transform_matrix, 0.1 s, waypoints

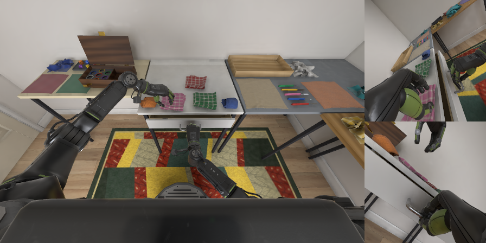R 490 -43 708, 64 1 -77, 77 2 64, 0, tips 15 38 124, 21 50 126, 5 49 123, -12 52 121, -27 51 110. L 552 84 874, 7 -21 -98, -26 94 -22, 29, tips 15 -25 124, 21 -69 125, 4 -69 125, -13 -68 122, -27 -71 110. Base. Head 0 55. Camera 95 1 1362, 57 0 -82, 0 -100 0
right matrix: -0.021 0.765 0.643 0.490 1.000 0.023 0.005 -0.043 -0.011 0.643 -0.766 0.708; gripper: 0.000; thumb: 0.015 0.038 0.124; index: 0.021 0.050 0.126; middle: 0.005 0.049 0.123; ring: -0.012 0.052 0.121; little: -0.027 0.051 0.110
left matrix: -0.965 -0.255 0.066 0.552 -0.264 0.942 -0.207 0.084 -0.010 -0.217 -0.976 0.874; gripper: 0.029; thumb: 0.015 -0.025 0.124; index: 0.021 -0.069 0.125; middle: 0.004 -0.069 0.125; ring: -0.013 -0.068 0.122; little: -0.027 -0.071 0.110
base: 0.000 0.000 0.000
head: -0.002 0.961

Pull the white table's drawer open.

right matrix: -0.028 0.770 0.638 0.487 1.000 0.023 0.015 -0.043 -0.003 0.638 -0.770 0.708; thumb: 0.019 0.067 0.109; index: 0.019 0.032 0.117; middle: 0.004 0.046 0.121; ring: -0.012 0.050 0.120; little: -0.027 0.049 0.109
left matrix: -0.967 -0.247 0.067 0.552 -0.255 0.945 -0.204 0.085 -0.013 -0.214 -0.977 0.874; gripper: 0.030; thumb: 0.015 -0.024 0.125; middle: 0.004 -0.070 0.125
head: -0.004 0.961
